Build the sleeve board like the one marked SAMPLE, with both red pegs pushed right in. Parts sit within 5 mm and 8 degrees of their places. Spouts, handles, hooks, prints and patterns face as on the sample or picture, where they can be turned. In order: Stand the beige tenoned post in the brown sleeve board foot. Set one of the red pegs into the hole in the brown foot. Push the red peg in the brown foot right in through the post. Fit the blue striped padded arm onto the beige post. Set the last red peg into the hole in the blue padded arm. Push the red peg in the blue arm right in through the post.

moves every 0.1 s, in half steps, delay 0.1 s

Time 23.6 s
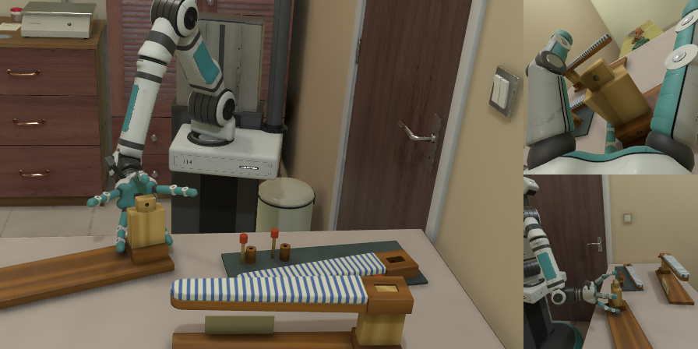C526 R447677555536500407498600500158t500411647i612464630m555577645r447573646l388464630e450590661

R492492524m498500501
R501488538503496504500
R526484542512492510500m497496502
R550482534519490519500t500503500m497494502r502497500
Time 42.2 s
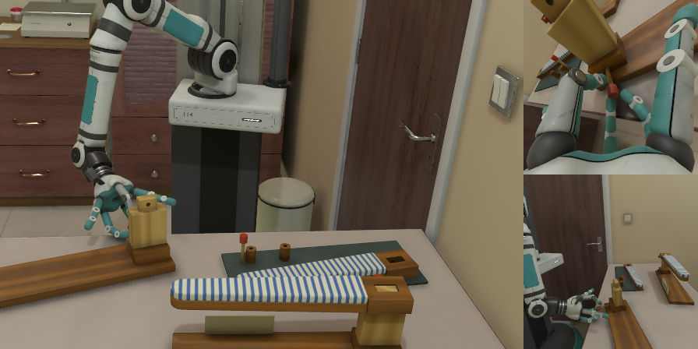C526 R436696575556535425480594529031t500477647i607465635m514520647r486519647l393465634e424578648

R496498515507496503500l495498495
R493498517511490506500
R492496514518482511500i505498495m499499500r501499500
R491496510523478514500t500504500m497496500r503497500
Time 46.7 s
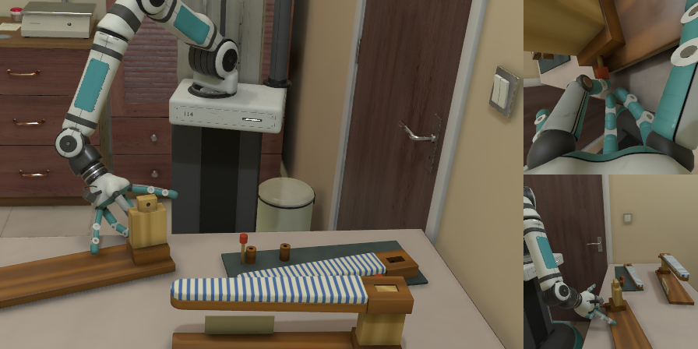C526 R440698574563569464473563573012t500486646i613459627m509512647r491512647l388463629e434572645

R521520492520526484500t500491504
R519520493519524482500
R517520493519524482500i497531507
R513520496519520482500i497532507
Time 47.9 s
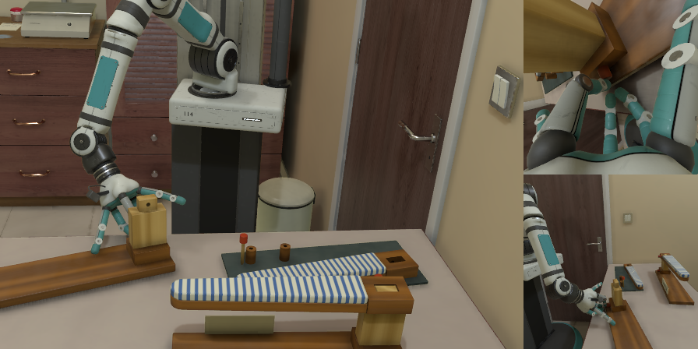C526 R442698572558569456483563576014t500485646i613460628m509512647r491512647l388463629e436570646

R500520510519498482500i496533507
R503522508519500482500t500490504
Rt500492503
Rt500494502
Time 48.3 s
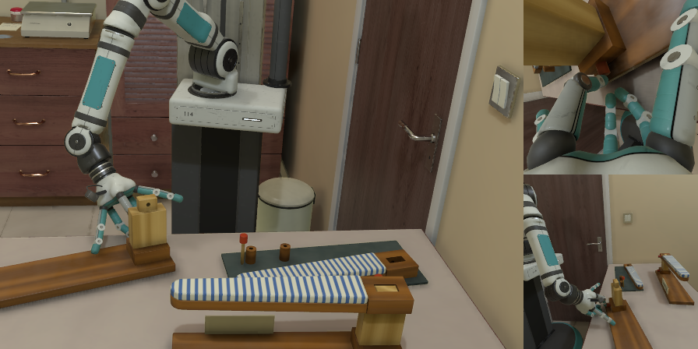C526 R441698573560569460479562575017t500479649i612460629m509512647r491512647l388463629e435571646

Rt500495502
Rt500496502
R509510507517504483500t500497501
R509492507515504483500t500498501
R503470520514506485500t500499500i497530504
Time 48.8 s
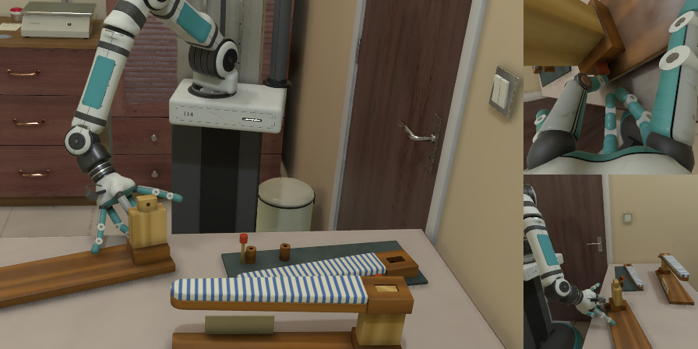C526 R441697572560569459479563575016t500481649i612466631m509512647r491512647l388463629e436570647

R491448540510510488500i497526503
R475432555505508493500t500501498i498515500m502503500r498503500
R456420562498504502500t500498498i506488495m504506500r496506500
R460420553492494512500t500495498i508479492m506508500r494508500
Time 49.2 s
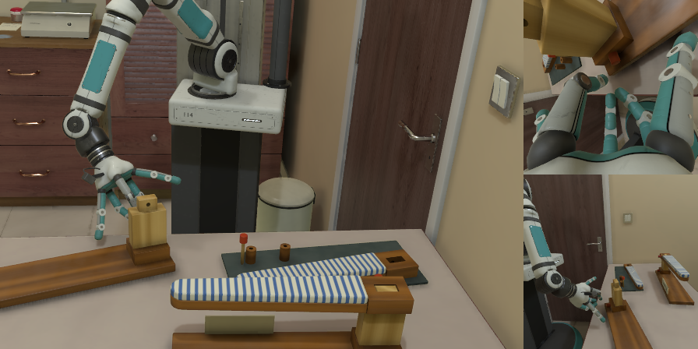C526 R439687579560568458483562577018t500480649i604489639m509512647r491513647l388463629e437562654

R479422534485482519500t500492499i507478492m507509500r493509500
R508432511483472521500t500490499m507510500r493510500
R534444494485464521500t500489500i505492494m507510500r493510500
R551452487487460518500t500489500m507510500r493510500
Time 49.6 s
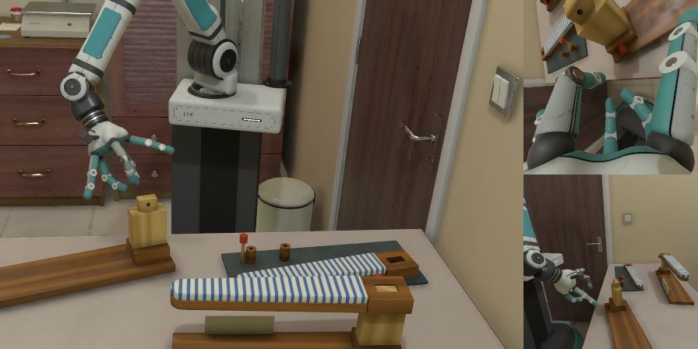C526 R435669586556572459463566565043t500470646i609468634m517523646r483524647l388463629e445550668

R556458484489460516500t500489500i503497496m507510500r493510500
R556460484487462517500t500489500m507510500r493509500
R554462485487462517500t500489500m507510500r493509500
R556464484487462517500i501499499
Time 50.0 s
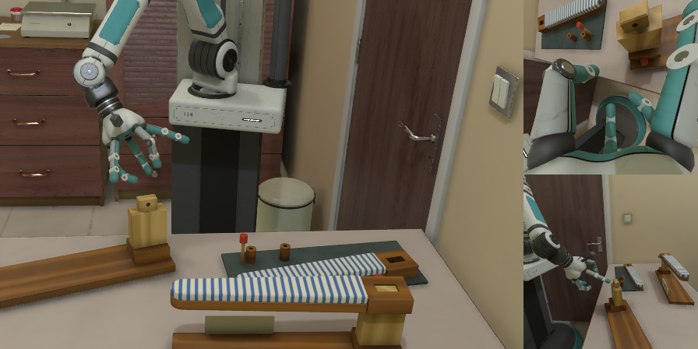C526 R447660583557576468438565544071t500456647i612464630m526535646r474535647l388463629e453547670

R556466482486460515500r497504500
R556466482486460515500r499502500
R556468482486460515500
R558468482486462515500
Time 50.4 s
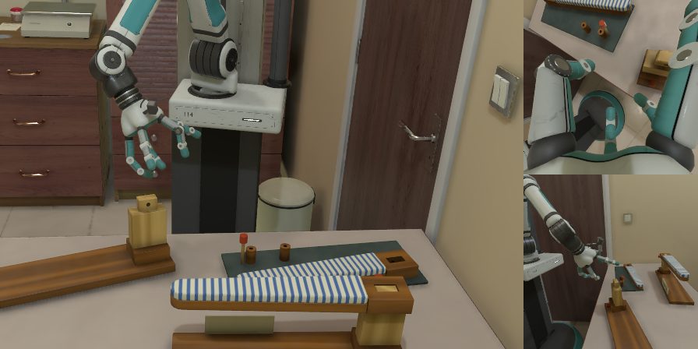C526 R460653579555580478421559516083t500450647i613463629m529540646r471540647l388463629e459546670

R560470482486462515500
R562474481488460514500
R562478481488460512500
R562482481488460512500
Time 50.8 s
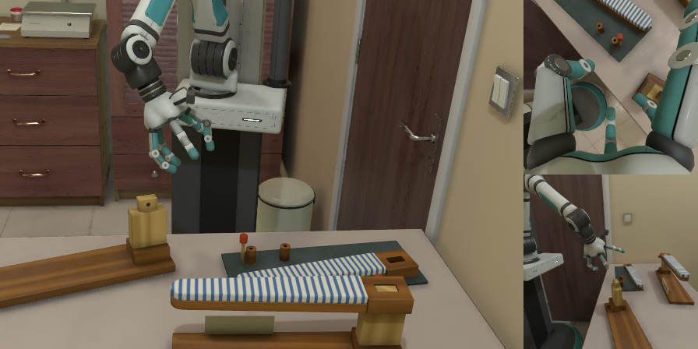C526 R473647574551585486414549486083t500450647i613463629m529541646r471540647l388463629e464545669

R564484481488460512500
R566488481488458512500
R568492480488458512500
R568496480490460512500
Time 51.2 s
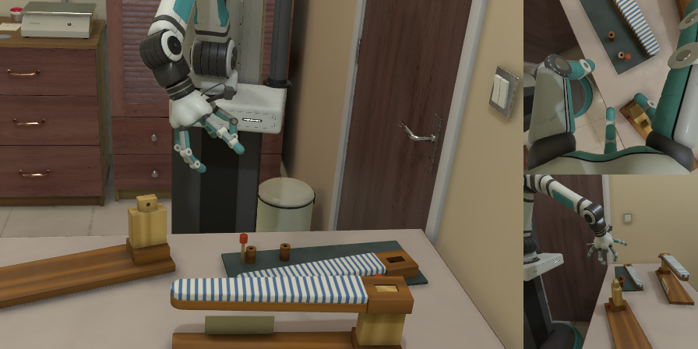C526 R485645570546588493418540459083t500450647i613463629m529541646r471540647l388463629e468546667

R568500480490460512500
R569506478490458512500
R571512478492458512500
R569516478492460512500
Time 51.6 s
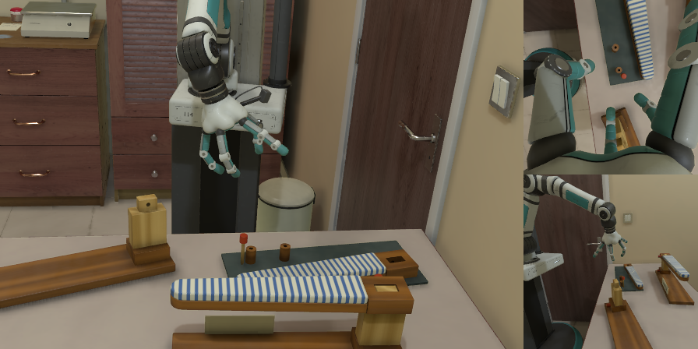C526 R501645565539592500432528432083t500450647i613463629m529541646r471540647l388463629e474549660

R570520480492460512500
R570526480492458512500
R570530480492458514500
R570534480492460514500
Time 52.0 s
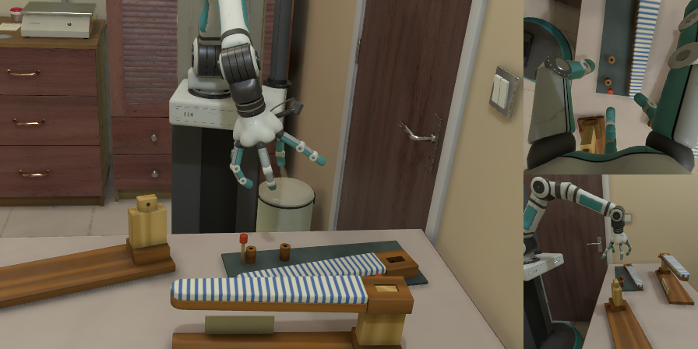C526 R518651560527596506458517411083t500450647i613463629m529541646r471540647l388463629e484557649

R570538480492460512500
R570544480492458512500
R570546480492458514500
R570548480492460514500
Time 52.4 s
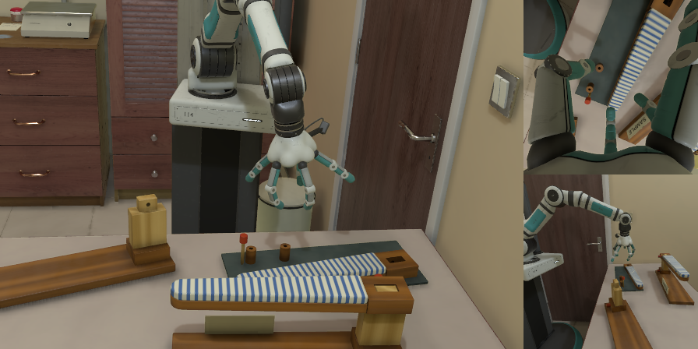C526 R533661555515599507487509401083t500450647i613463629m529541646r471540647l388463629e495568641

R572548480490460514500
R576554479490460512500
R581560476490464510500
R579562476491472506500
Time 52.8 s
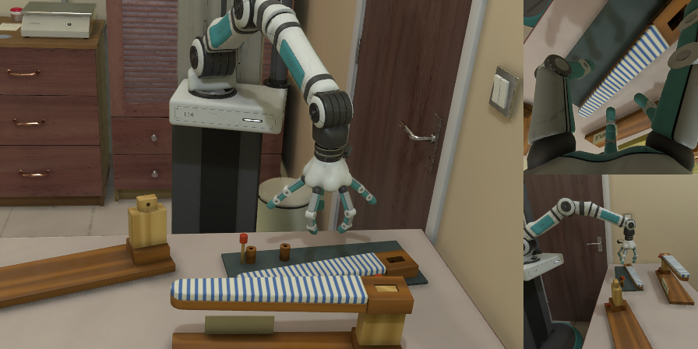C526 R548671550504600505514504401083t500450647i613463629m529541646r471540647l388463629e504578636

R570558480492480503500
R547550488494488501500
R522540496
R504524501500500498500
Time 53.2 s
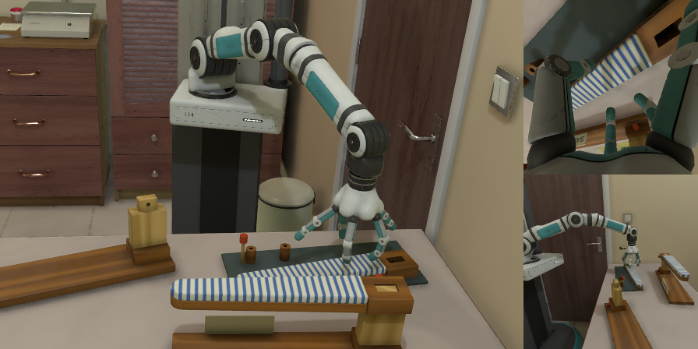C526 R563685545500600500530500405083t500450647i613463629m529541646r471540647l388463629e514596631

hold
hold
hold
hold
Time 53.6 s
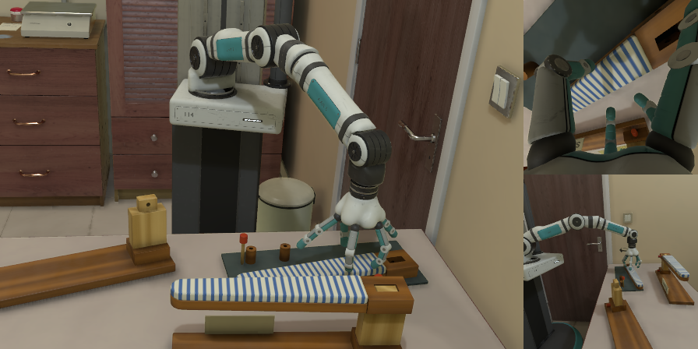C526 R563688545500600500530500405083t500450647i613463629m529541646r471540647l388463629e514597631

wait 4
R494506503500498500500
R495516505
R495526505498498502500
R495530505
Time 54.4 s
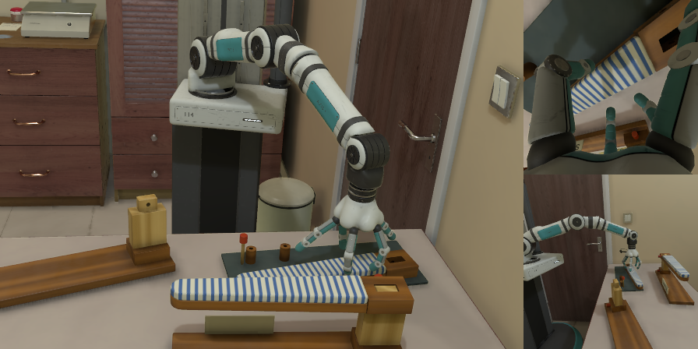C526 R563690545500600500531500405083t500450647i613463629m529541646r471540647l388463629e514597630

R497528505500498500500
R498522502
R498516502
R498512502
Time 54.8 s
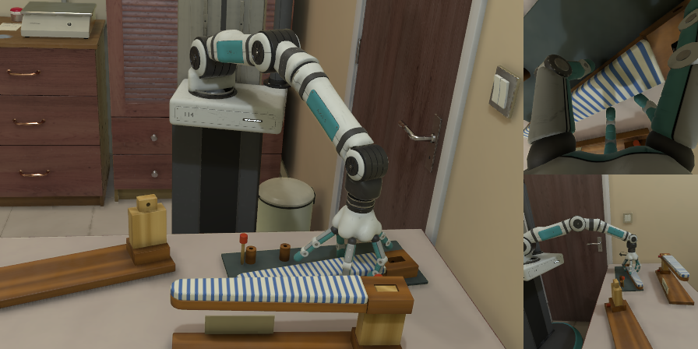C526 R562697546499600500532500405083t500450647i613463629m529541646r471540647l388463629e515600630

R498506502
Rl501500501
hold
Rt500503500m498497500r502497500l501501501
Rt500507500m496495500r504494500l500501501
Rt500510500m494492500r506492500
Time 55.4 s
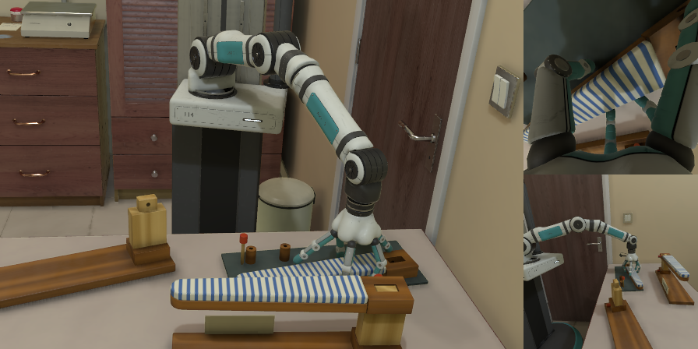C526 R562698546499600500532500405080t500452647i613463629m529539646r472539647l387463628e515601629

Rt500511500m494491500r507491500
Rt500511500m493491500r507491500
Rt500501500m500499500r503496500
Rt500510496i497501503m495493497r504493497l503501502
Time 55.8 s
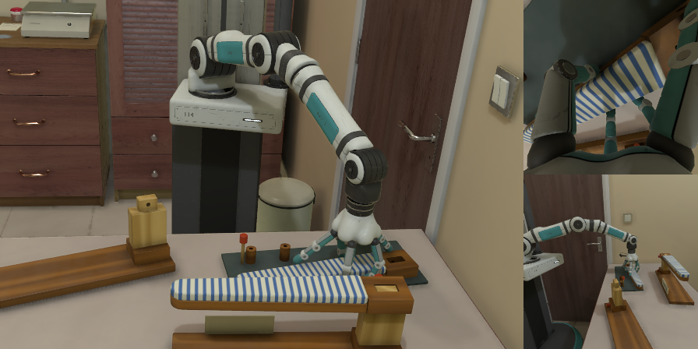C526 R562698546499600500531500405065t500459648i613463629m524534648r477532648l387463629e515601629

Rt500521491i494502505m490485493r509486493l505502505
Rt500528487i494502505m486480490r513481490l506502505
Ri494502505m488480491
Rt500527488m488479491r512479490l506503505
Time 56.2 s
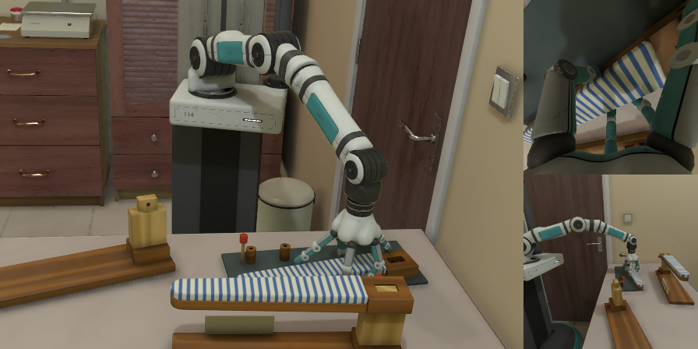C526 R562698546500600500531501405062t500461646i612464630m522533646r479532646l390463631e515601629

Rr511479491l506503505
R498492502l506503505
R498484502
R498474502l506503505
R498466502
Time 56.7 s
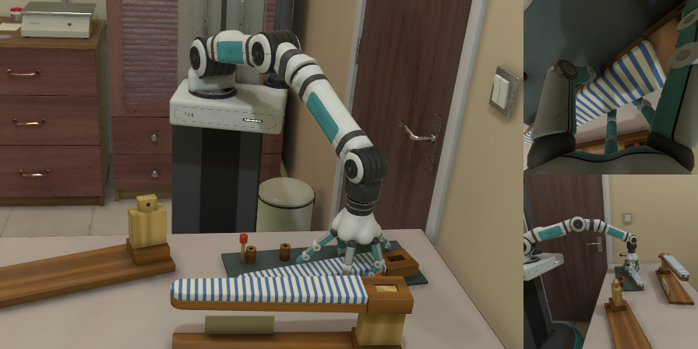C526 R562696546500600500532500405061t500462646i611463630m522533646r479532646l394464634e514600630

R498464502m489478491r510478490l506503505
R498470502
R498480502
R498488502r509477490l506503504
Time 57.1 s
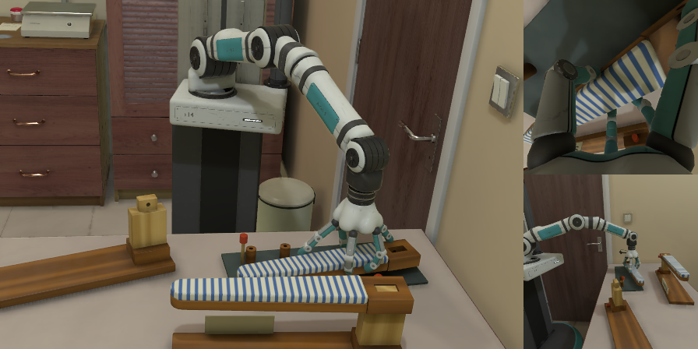C526 R562691546500600500532500405061t500462646i611463630m523533646r479532646l395464636e514597630

hold
Rl506504504
hold
R494488503498500500500i494503505m489478491r508477490l506504504
R492472503
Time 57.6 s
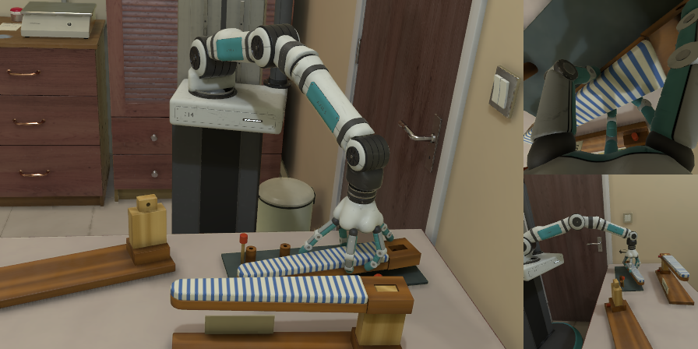C526 R562690546500600500532500405061t500462646i611463630m523533646r479532646l398465637e514596631

R476456502498504500500
R447450499500508502500r507476490l506504504
R418452498503510504500
R400456499503510504500
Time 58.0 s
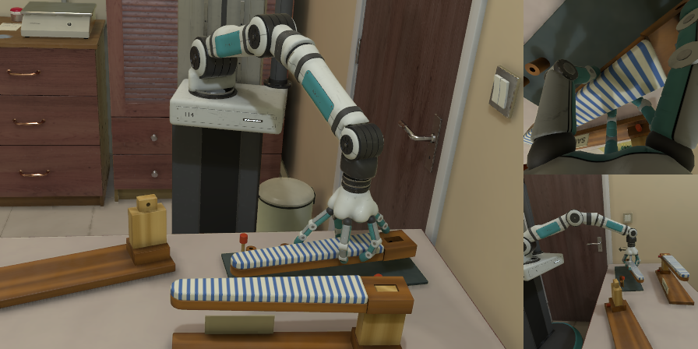C526 R555682545500600500528500404061t500462646i611463631m523533646r479532646l399465637e508587632

R394460498505508503500
R390462499505502503500
R390464499503496504500
R390464499502494502500i494503505m490478491r506475490
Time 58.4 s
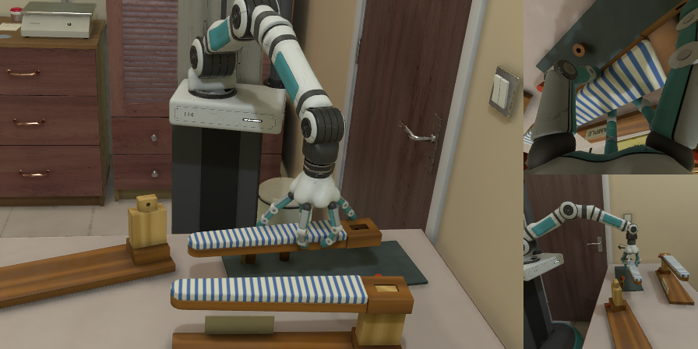C526 R531675544498600503525503403061t500462646i611463631m523533646r479532646l399465638e497577634

R390464497502492502500
R390466497502492502500
R390468499502492502500
R390468499500492502500
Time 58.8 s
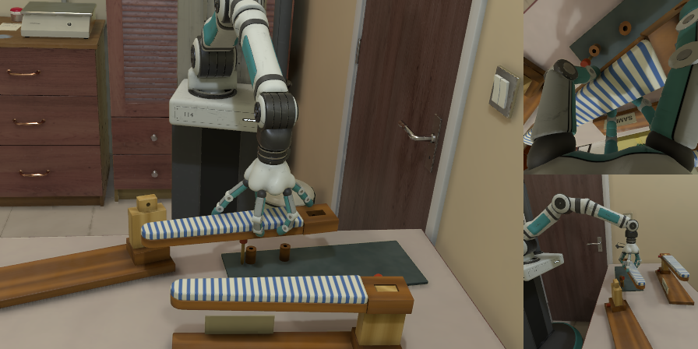C526 R511669544498600504530505405061t500461646i610463631m523533646r479532646l399465638e489572635

R390468499500492502500
R388468499500492502500r505475490
R388468497498492502500
R390468497496494503500
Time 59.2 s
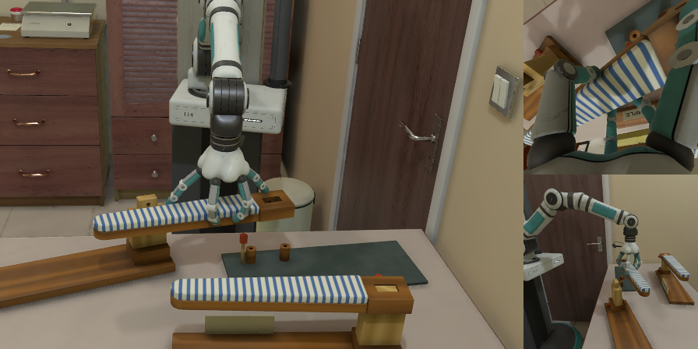C526 R483662543498600505536505407061t500461646i610464631m523533646r479532646l399465638e476567637

R390468499496494501500
R390468499496492501500
R388470499496492503500r504474490
R388472499496494503500
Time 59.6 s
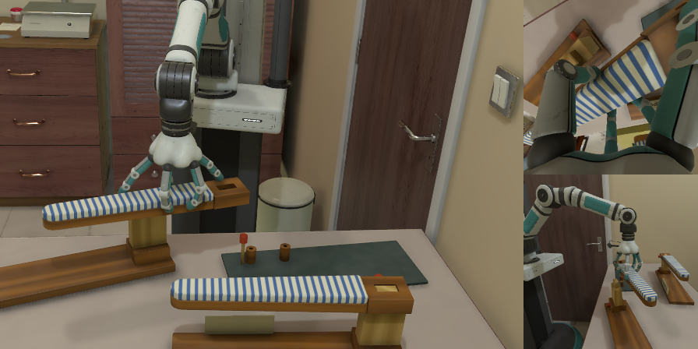C526 R462657542498600502541503409061t500461646i610464631m523533646r479532646l399465638e469566639

R388474499494494503500
R390474497494496503500
R396480498495500505500m491478492r504474491
R406490498495504505500
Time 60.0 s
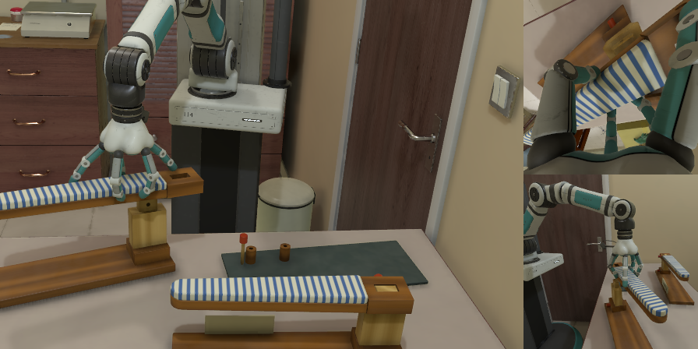C526 R435651541497600499545500411061t500461646i610464631m523533646r479532646l399464637e458567639

R433502499496506503500
R466516502500504500500
R490516502502502502500
R498506502r503474490
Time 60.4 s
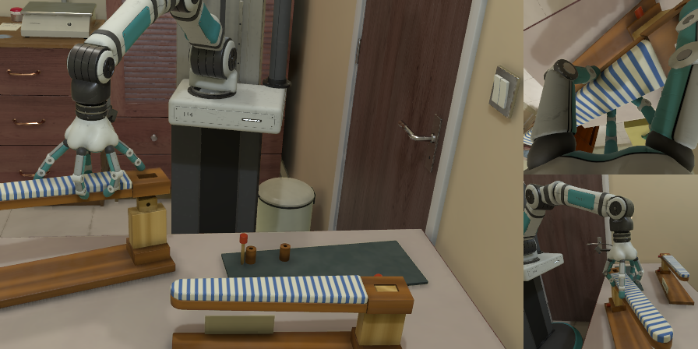C526 R423653541497600498542500409062t500461646i610464631m523533646r479532646l399464637e454570638

hold
hold
R500496502
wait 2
R502496502
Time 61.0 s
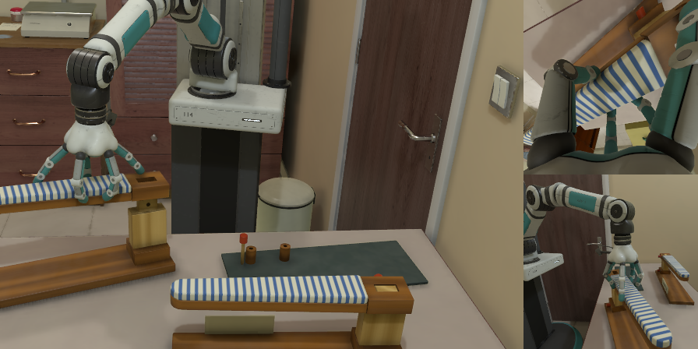C526 R423654541496600499542501409062t500461646i610464631m523533646r479532646l399464637e454570638

hold
hold
Rm492478492r502474491
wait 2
R500498502
R500500502
R498504502500500498500r501473490
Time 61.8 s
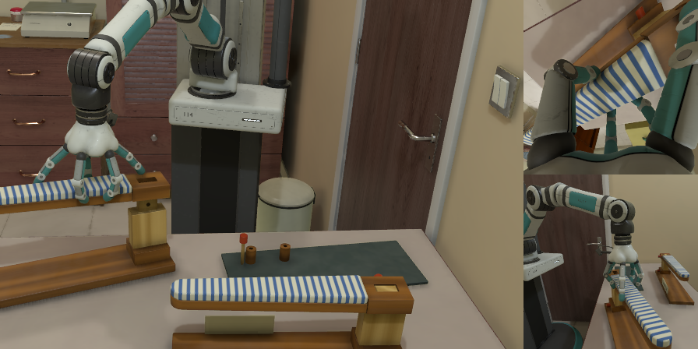C526 R423654541496600499542501409062t500461646i610464631m523533646r478532647l399464637e454570638

R498504502
R498506502
R500506502500500500500
R500506502502500502500
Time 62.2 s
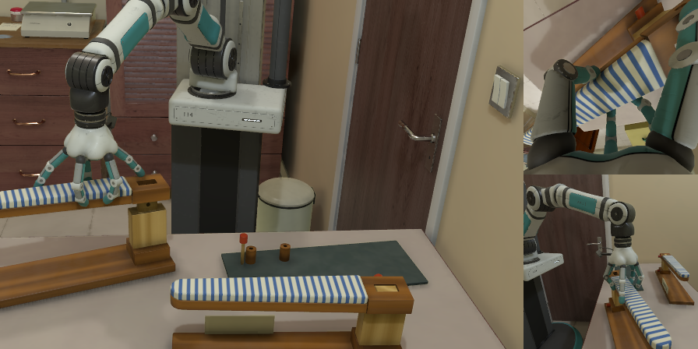C526 R423656541497600499542500409062t500461646i610464631m523532646r478532646l399464637e453571637

R500506502
R500506502499500506500
R500504502498502511500
R502504502496502513500
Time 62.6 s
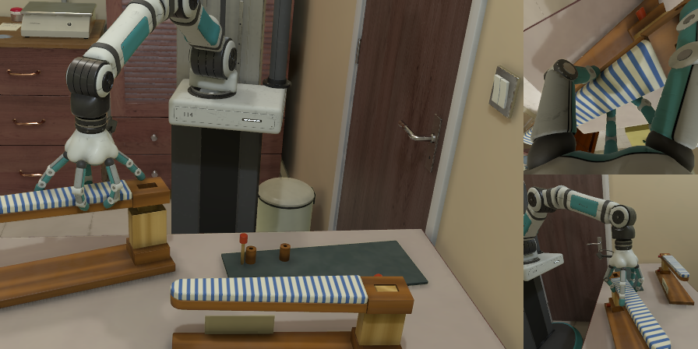C526 R423658541496600500542502409062t500461646i610464631m523532646r478531646l399464637e453572636

R502508502496500515500
R500508502494500515500
R500508502494500515500i494502505m493479492r500473490
R499512504495500517500
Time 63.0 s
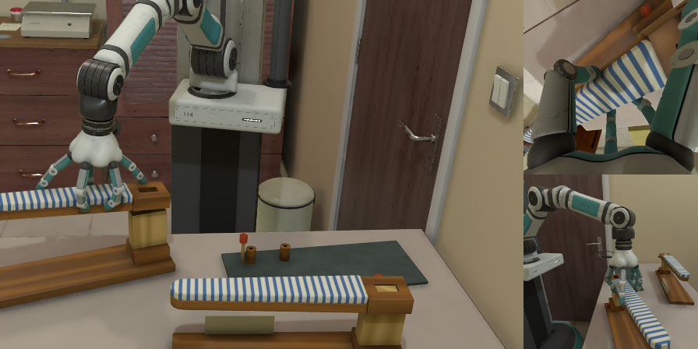C526 R424659541489599499541503409061t500461646i612463629m523532646r478531646l401464638e456570637

R500516502493500519500i494503505l504506504
R500518502494500521500
R499522504494500523500m494480493l505506504
R498528502494500523500m486482492r513481491
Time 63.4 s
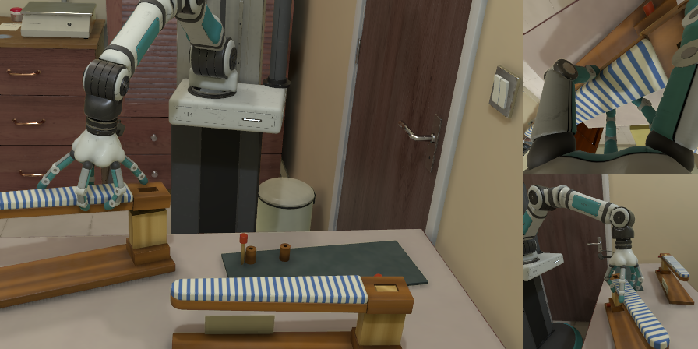C526 R424659540485599498540505409061t500460647i613461627m523531645r478530646l402463639e457570637

R498532502496500523500
R496536503498502525500i493505507l505507504
R496530503498502525500i493505507l505507504
R496526503496500523500
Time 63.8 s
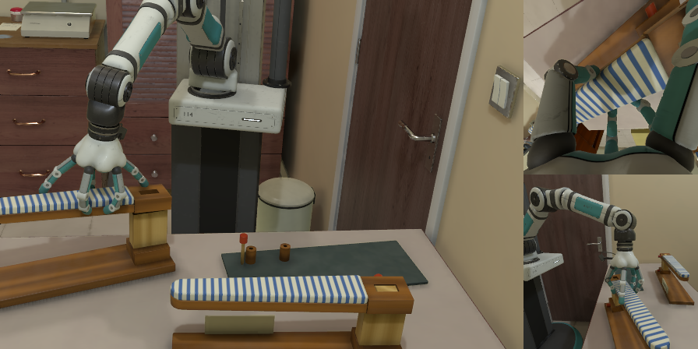C526 R424661540483599501540508409060t500461647i614460627m521532645r481532645l405464641e457572635

R496524503496500523500i494506507m489481493r509480492l505506503
R496522503497500521500
R496526503497500521500
R496528503497500521500i494505507r509480492
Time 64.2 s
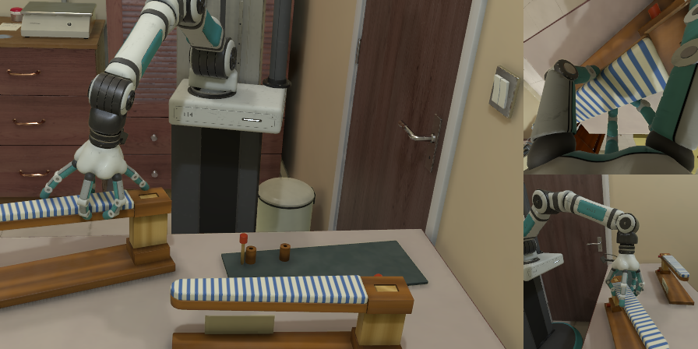C526 R424664540481598505539513409060t500461647i616459624m520532645r482532645l407466642e457575633

R498528502497502521500
R498530502498502523500i494506507
R499532504
R499534504496500523500i494507508
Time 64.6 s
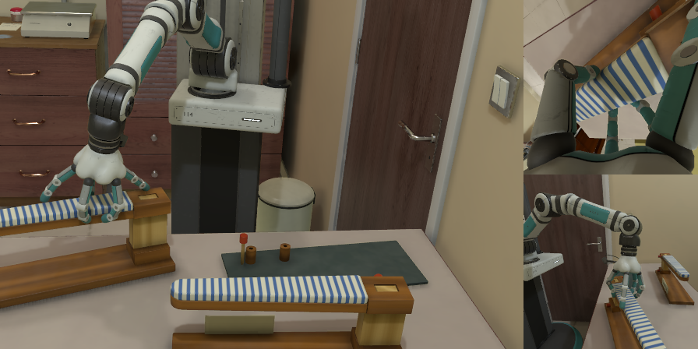C526 R423665540480597509538517409059t500460647i618457622m519532645r482532645l408467643e457579630

R499536506
R501538506494500523500i495507508
R501538506494502523500
R501536506
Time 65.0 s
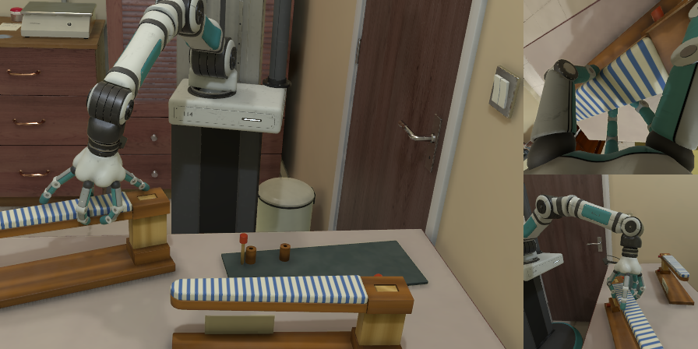C526 R423666540479597511538518409059t500460647i620456619m517532645r482531645l408467643e457580629

R500496500498500500500
hold
R500498502i493506509l503503502
hold
